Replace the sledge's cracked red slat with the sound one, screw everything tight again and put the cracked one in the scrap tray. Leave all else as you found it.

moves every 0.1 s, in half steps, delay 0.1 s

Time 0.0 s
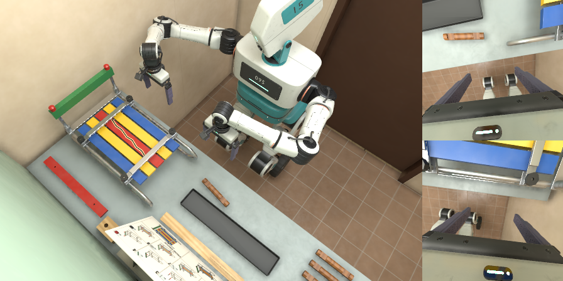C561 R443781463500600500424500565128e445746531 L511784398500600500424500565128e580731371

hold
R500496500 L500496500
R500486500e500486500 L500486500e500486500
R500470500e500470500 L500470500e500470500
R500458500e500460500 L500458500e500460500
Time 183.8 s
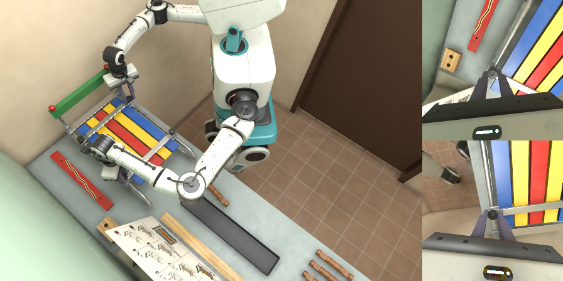C561 R411780456500600500417500444028e445718523 L418779363500600500506500600027e486720332

R500498500500504500500 L500500500500504500500
R500498500500522500500 L500500500500522500490
R500500500500546500490 L500500500500546500500
R500500500500566500500e500498500 L500500500500568500500
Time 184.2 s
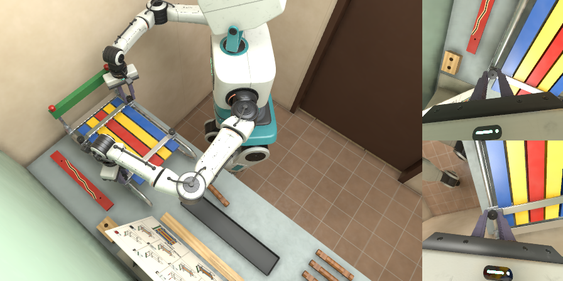C561 R411780456500600500413500450027e445718523 L418779363500600500512500599027e486720332

R500500500500580500500 L500500500500580500500
R500500500500584500500 L500500500500584500500
R500500500500584500500e499496502 L500500500500584500500e498502499
R500500500500586500500 L500500500500586500500
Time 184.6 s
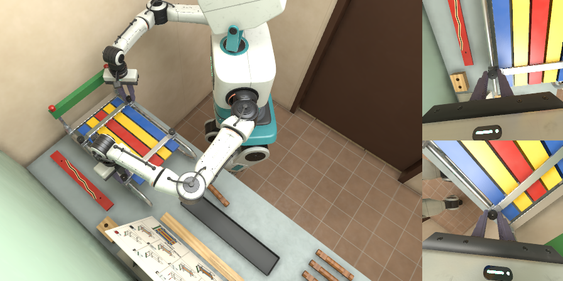C561 R411780456500600500400500510027e445718523 L418779363500600500568500573027e486720332

R499498502500586500500 L500500500500586500500e501494498
R499498502500586500500 L500500500500586500500
R499498502500586500500 L500500500500584500500
R499498502500578500500e501496503 L500500500500578500500
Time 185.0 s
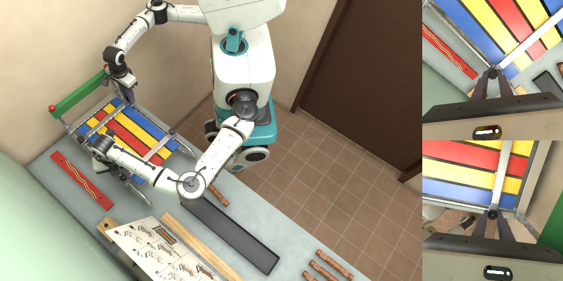C561 R411780456500600500425500566027e445718523 L418779363500600500598500520027e486720332

R497498501500570500500 L500500500500572500500
R497498501500562500500 L500500500500562500500
R497498501500552500500 L500500500500550500500
R497498501500532500500 L500500500500532500500
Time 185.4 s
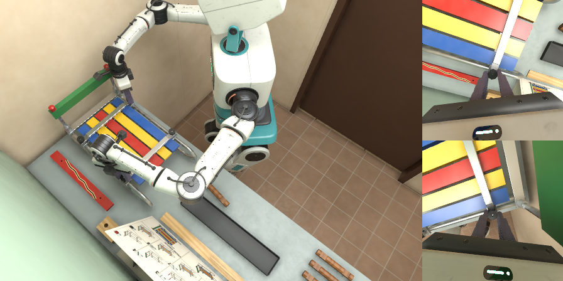C561 R411780456500600500459500591027e445718523 L418779363500600500597500477027e486720332

hold
hold
R497498501499506502515 L500500500500504500515
R497498501499506502510 L500500500500504500510
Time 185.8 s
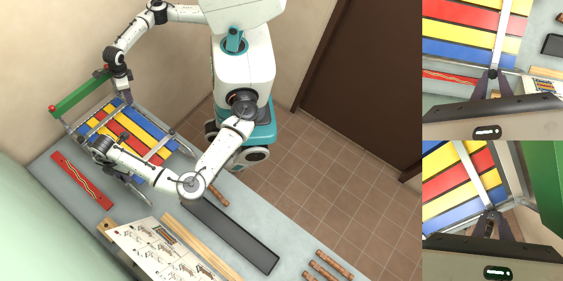C561 R411780456500600500470500596027e445718523 L418779363500600500594500465027e486720332

R497498501500504500500
hold
hold
hold
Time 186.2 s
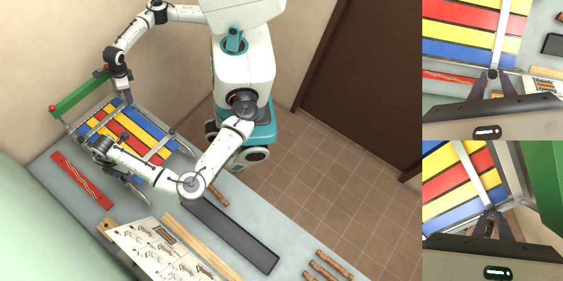C561 R411780456500600500471500596027e445718523 L418779363500600500593500464037e486720332

hold
hold
hold
hold
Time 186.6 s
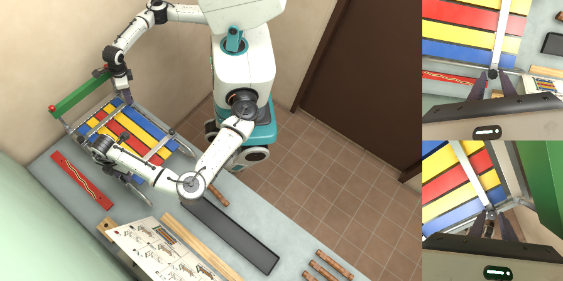C561 R410780456500600500472500596037e445718523 L418779363500600500593500464037e486720332

hold
R502482501 L500480500
R502460501 L496460498500496500500
R500436500e501462494 L481448490500474500500
R500420500e504452493 L465452476500446500517
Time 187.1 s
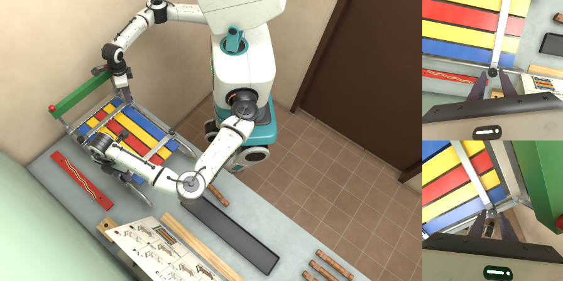C561 R411776456500600500472500596037e445716523 L418775362500600500594500465037e486719332

R500408500 L449470468500426500500e471480523
R501402498 L440490463500414500500
R501398498 L438498459498408499500
R505402503e517434486 L438506459497408501500
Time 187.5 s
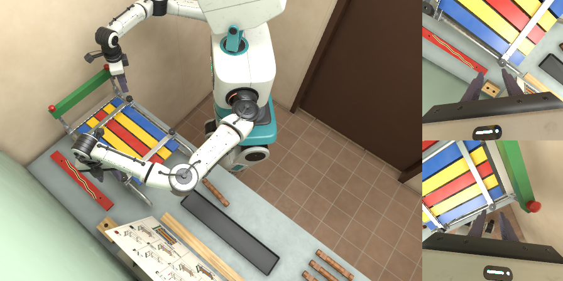C561 R411756456500600500472500596037e446705521 L408768356500600501599499516054e479715337

R524416520e525420513 L440520463499414502500
R544432535e528430545 L447542467499426502500
R559454546e527450563 L469572478497454501500
R563476548e521474566 L487598491
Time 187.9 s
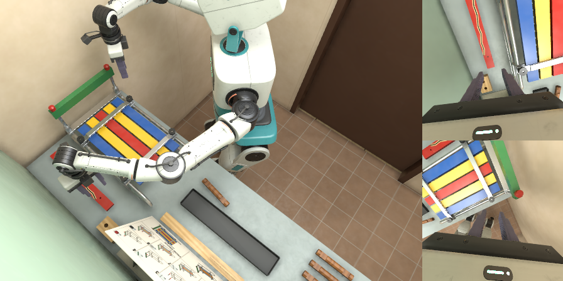C561 R416737460500600500472500596037e451690524 L395773348501600501569498572054e469716347

R550488538e515490552 L497604496
R534492525 L500594500499500502500
R517498514 L500572500
R506500506 L498548499
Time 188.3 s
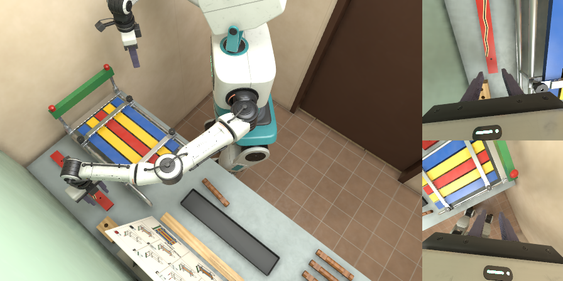C561 R427733468499600500472500596037e455686535 L394794347501600500564499577054e468725349

L498524499
L499508502
hold
hold
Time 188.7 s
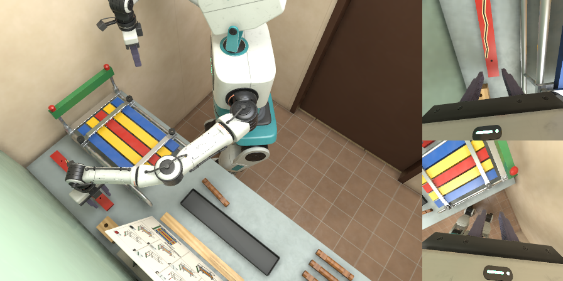C561 R427733469500600500472500596037e455686536 L393800347500600500564500577054e468728349

L500514500
L500530500
L499542502
L499546502e501514507
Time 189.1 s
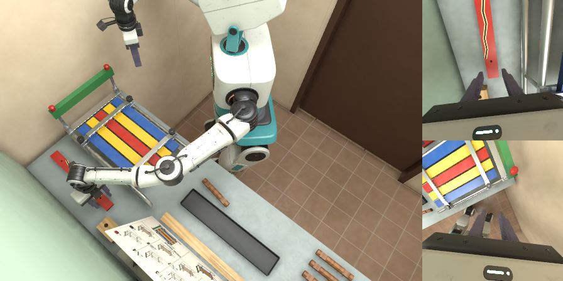C561 R427733469500600500472500596037e455686536 L394803347500600500564500577054e468730350

L502540501
L501528498
L500516500
hold
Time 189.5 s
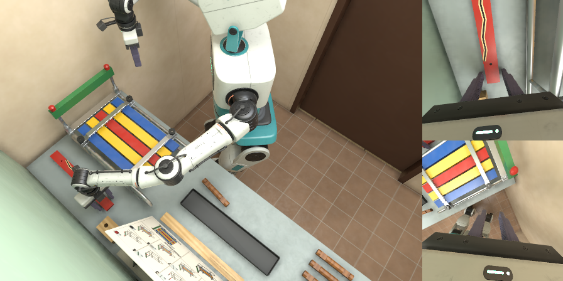C561 R427733469500600500472500596037e455686536 L394812347500600500564500577054e467733351

hold
L500498500499500502471
hold
L500500500500500500500
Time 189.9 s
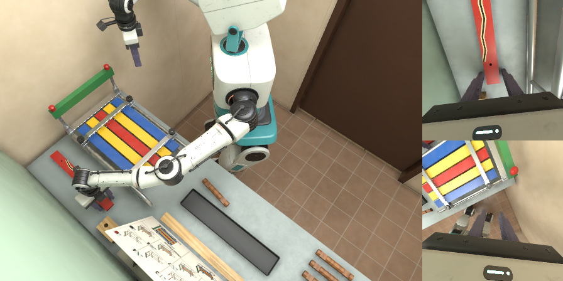C561 R427733469500600500472500596037e455686536 L394812347500600500564500577054e468733351

hold
hold
hold
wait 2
L501480498
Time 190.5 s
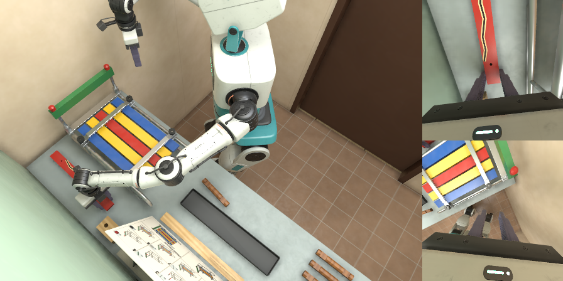C561 R427733469500600500472500596037e455686536 L394812347500600500564500577039e468733351

L504458497
L504430497
L505412496
L514402492
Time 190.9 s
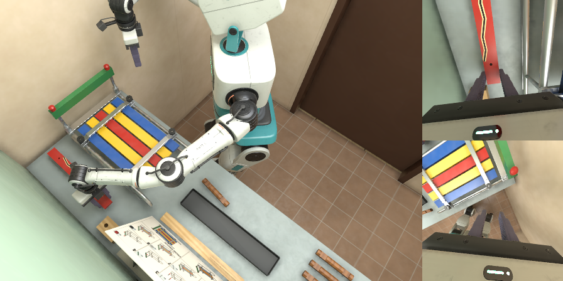C561 R427733469500600500472500596037e455686536 L394801347500600499564501577039e469729348

L528404486e529458463
L547410480e545460451
L562420474e556470446
L573432471503506499500e563476448
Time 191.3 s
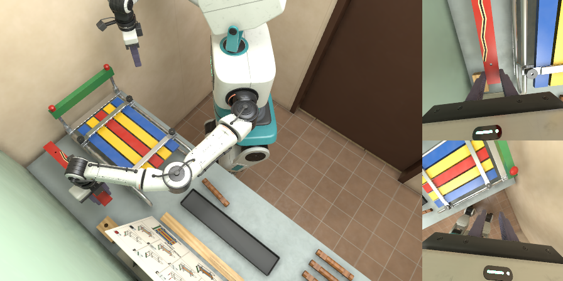C561 R427733469500600500472500596037e455686536 L402781343500600499564501577039e475720340

L578440469503516499500
L583454472501540498500
L583470477501564498500
L573488483501576498500
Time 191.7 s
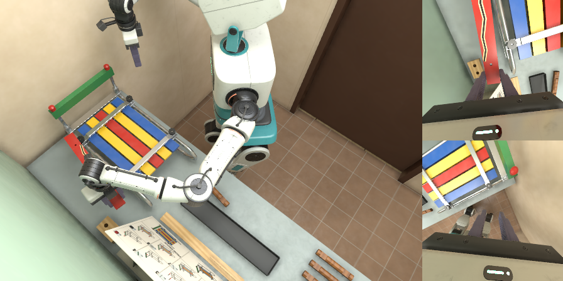C561 R427733469500600500472500596037e455686536 L419769337500600499579501561039e491717329

L560498489503574499500
L545502493503558499500
L528500495500538500500
L513500498500520500500
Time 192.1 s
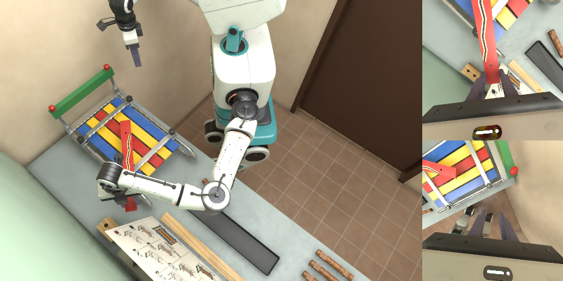C561 R427733469500600500472500596037e455686536 L431768334500600500598500519039e503717323

hold
hold
hold
B500500501
B500500506
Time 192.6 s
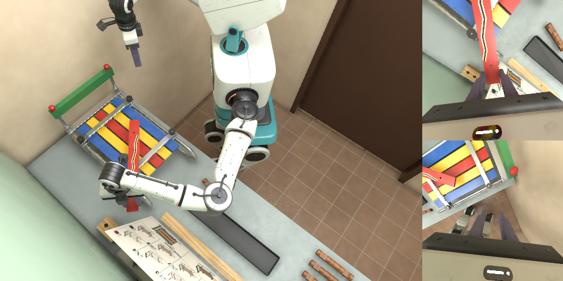C561 R427733469500600500472500596037e455686536 L432768334500600499599500511039e505717323

B500500516
B500500528
R501500498 L504498497 B500500539
B500500548
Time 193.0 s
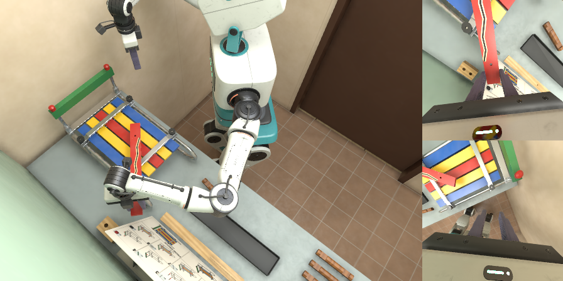C561 R427733464500600500468500595037e451686532 L438768329500600499599500515039e511717321

R501500498 L503498499504500502500 B500500557
R499500497 L500500500 B500500564
B500500570
L502500501501500498500 B500500574
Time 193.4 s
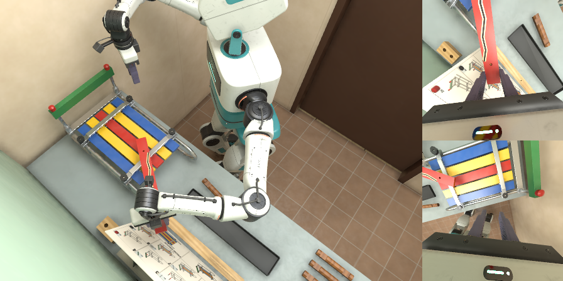C561 R427733447500600500455500589037e440686516 L458768316500600500596500529039e535718319

B500500577
B500500577
B500500576
B500500573
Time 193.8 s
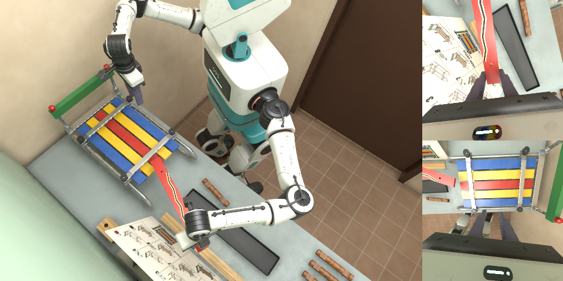C561 R433733419500600500433500575037e429686491 L497768300500600500585500553039e567718322

B500500568
B500500562
B500500554
B500500545
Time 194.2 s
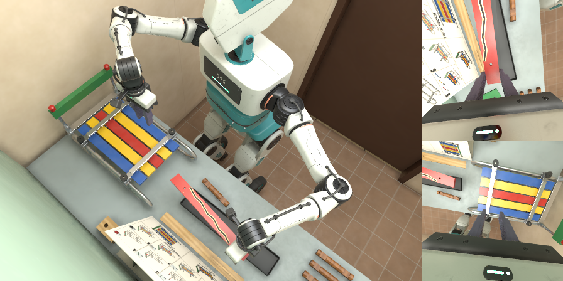C561 R443733400500600500421500561037e424686468 L527768295500600500573500568039e595718331

L497500501 B500500535
R499500502 B500500525
L497498501 B500500513
R499500502 L496498500
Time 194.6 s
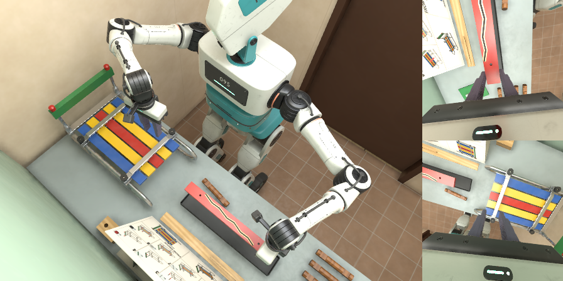C561 R451733388500600500413500549037e424686455 L549769295500600500564500577039e609718338

hold
hold
hold
hold
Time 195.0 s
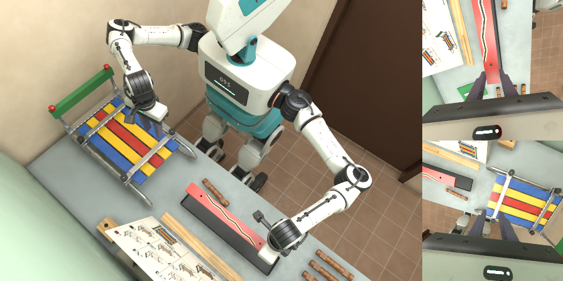C561 R451733387500600500413500549037e424686454 L549768295500600500563500578039e609718338

L500518500
L502540501
L504564502
L504580502
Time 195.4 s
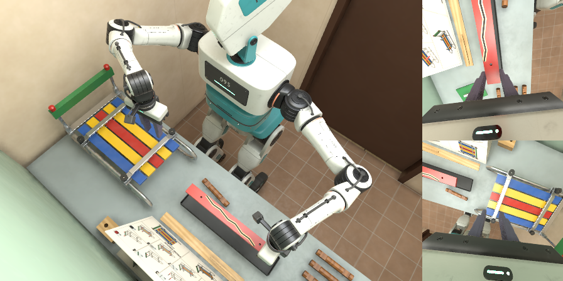C561 R452733387500600500413500549037e424686454 L550771295500600500563500578039e610719338

L504594502
L505598503
L505594503
L504582502
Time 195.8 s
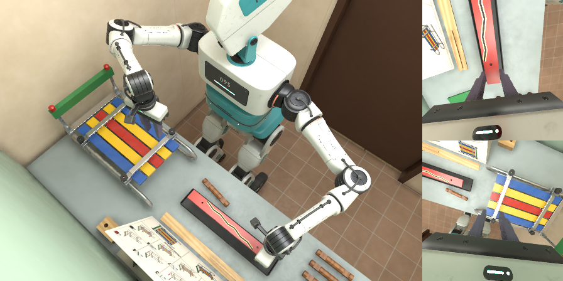C561 R452733387500600500413500549037e424686454 L551793296501600500563499578039e611723339

L500564500
L500546500
L502534501
L500526500
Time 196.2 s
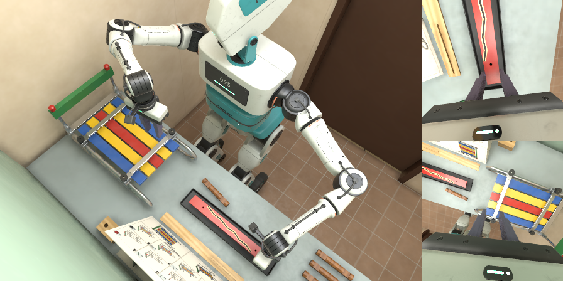C561 R452733387500600500413500549037e424686454 L551806296501600500563499578039e611727339

L500514500
hold
L499500502
hold
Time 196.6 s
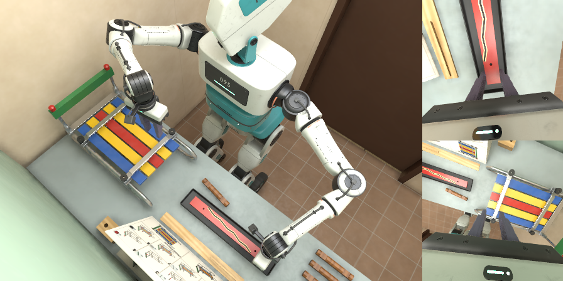C561 R452733387500600500413500549037e424686454 L551811296500600500563500578039e610728339

hold
L500498500500498500500
L500500500500498500514
L500500500500500500507
hold
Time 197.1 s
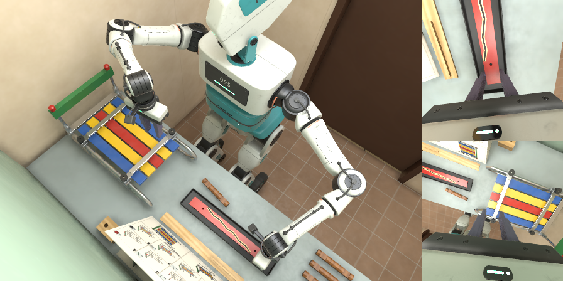C561 R452733387500600500413500549037e424686454 L551811296500600500562500578039e610728339

hold
hold
hold
hold
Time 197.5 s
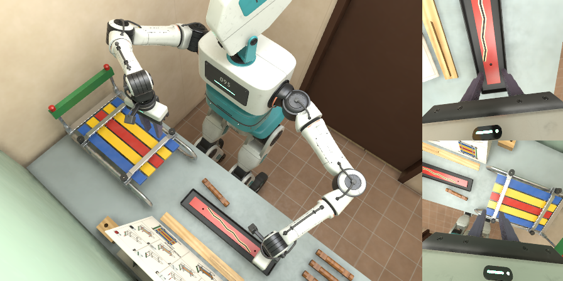C561 R452733387500600500413500549037e424686454 L551811296500600500563500578053e610728339

hold
L500488500
L500470500e503484499
L500444500
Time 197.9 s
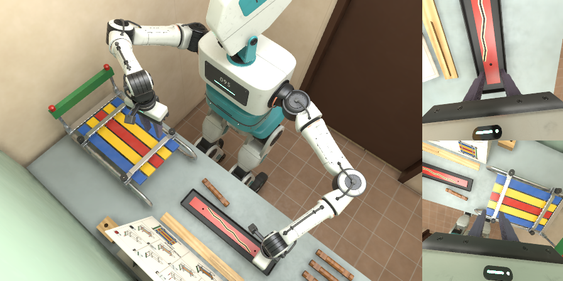C561 R452733387500600500413500549037e424686454 L551810296500600500563500578046e610728339

L501418498
L500404500500500500514
L500396500
L500392500
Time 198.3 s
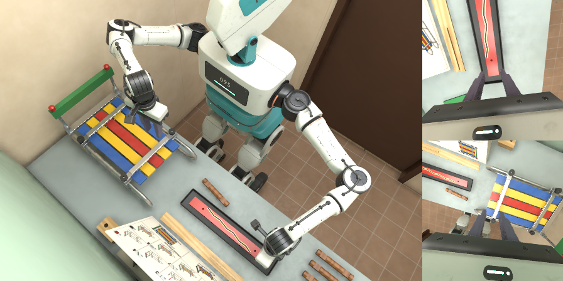C561 R452733387500600500413500549037e424686454 L551797296500600500563500578046e612723340

L500392500
L500396500
L500402500
L498418499
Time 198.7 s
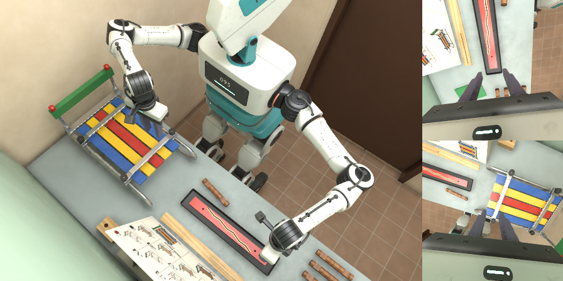C561 R452733387500600500413500549037e424686454 L551773296500600500563501578060e611719339

L498442499e487478495
L500466500e489484494
L502486501
hold
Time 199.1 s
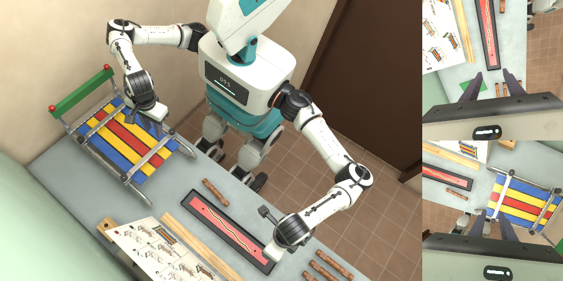C561 R452733387500600500413500549037e424685454 L551756296500600500563500578060e608715338

hold
hold
hold
hold
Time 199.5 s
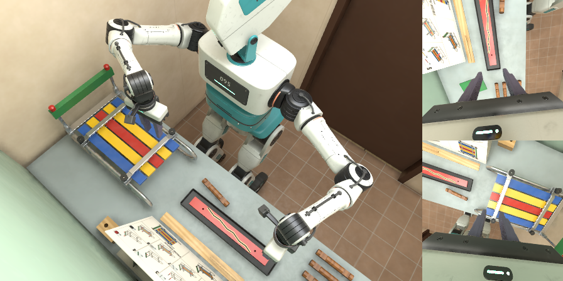C561 R452733387500600500413500549037e423685454 L551756296500600500563500578060e608715338

hold
hold
hold
hold
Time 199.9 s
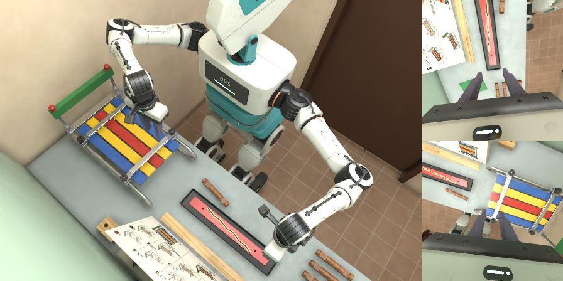C561 R452733387500600500413500549037e423685454 L551756296500600500563500578060e608715338

hold
hold
hold
hold
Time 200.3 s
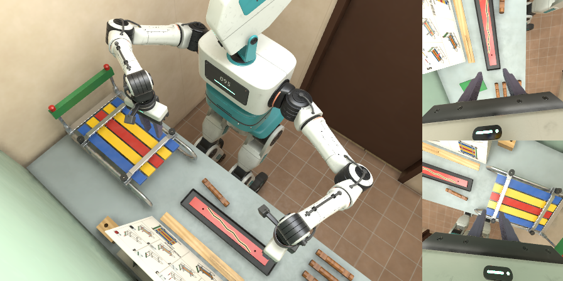C561 R452733387500600500413500549037e423685454 L551756296500600500563500578060e608715338

done
